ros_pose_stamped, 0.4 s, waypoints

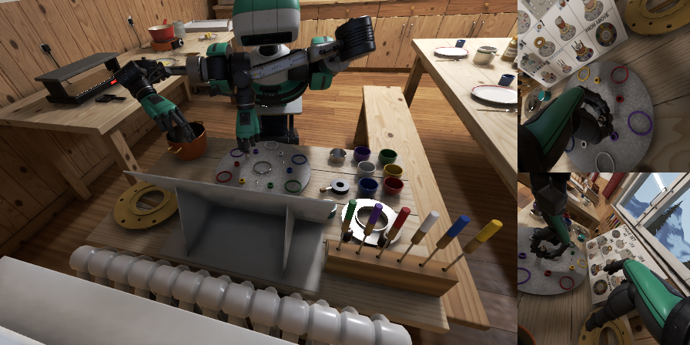R 545 -251 886, 14 21 -97, 55 79 26, 96, tips 15 -12 123, 23 106 124, 6 106 125, -10 40 67, -21 39 60. L 452 -72 782, -31 -1 -95, -95 -5 31, 20, tips 16 -29 124, 24 -65 125, 7 -64 124, -10 -40 64, -21 -39 58. Base. Camera 1123 78 1261, -73 -12 -67, -10 99 -7
right_pose: {position: {x: 0.5453, y: -0.2507, z: 0.8861}, orientation: {x: 0.297, y: 0.946, z: 0.125, w: 0.037}}
right_gripper: {position: 0.0960}
right_thumb: {thumb_x: 0.0151, thumb_y: -0.0123, thumb_z: 0.1230}
right_index: {index_x: 0.0233, index_y: 0.1056, index_z: 0.1243}
right_middle: {middle_x: 0.0062, middle_y: 0.1063, middle_z: 0.1253}
right_ring: {ring_x: -0.0100, ring_y: 0.0402, ring_z: 0.0665}
right_little: {little_x: -0.0210, little_y: 0.0387, little_z: 0.0599}
left_pose: {position: {x: 0.4517, y: -0.0719, z: 0.7824}, orientation: {x: 0.714, y: -0.681, z: -0.112, w: 0.112}}
left_gripper: {position: 0.0205}
left_thumb: {thumb_x: 0.0158, thumb_y: -0.0291, thumb_z: 0.1238}
left_index: {index_x: 0.0237, index_y: -0.0648, index_z: 0.1252}
left_middle: {middle_x: 0.0065, middle_y: -0.0643, middle_z: 0.1245}
left_ring: {ring_x: -0.0096, ring_y: -0.0401, ring_z: 0.0637}
left_little: {little_x: -0.0209, little_y: -0.0391, little_z: 0.0576}
base: {forward: 0.0000, left: 0.0000, turn_left: 0.000}

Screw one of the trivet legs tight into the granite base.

right_pose: {position: {x: 0.5455, y: -0.2504, z: 0.8860}, orientation: {x: 0.297, y: 0.946, z: 0.124, w: 0.037}}
right_thumb: {thumb_x: 0.0149, thumb_y: -0.0120, thumb_z: 0.1231}
right_index: {index_x: 0.0231, index_y: 0.1056, index_z: 0.1243}
right_middle: {middle_x: 0.0059, middle_y: 0.1063, middle_z: 0.1253}
right_ring: {ring_x: -0.0101, ring_y: 0.0404, ring_z: 0.0664}
right_little: {little_x: -0.0207, little_y: 0.0386, little_z: 0.0600}
left_pose: {position: {x: 0.4514, y: -0.0739, z: 0.7827}, orientation: {x: 0.392, y: -0.907, z: -0.144, w: 0.064}}
left_gripper: {position: 0.0038}
left_thumb: {thumb_x: 0.0179, thumb_y: -0.0549, thumb_z: 0.1147}
left_index: {index_x: 0.0218, index_y: -0.0510, index_z: 0.1208}
left_middle: {middle_x: 0.0054, middle_y: -0.0523, middle_z: 0.1205}
left_ring: {ring_x: -0.0096, ring_y: -0.0401, ring_z: 0.0598}
left_little: {little_x: -0.0206, little_y: -0.0391, little_z: 0.0541}
base: {forward: 0.0002, left: 0.0000, turn_left: 0.000}
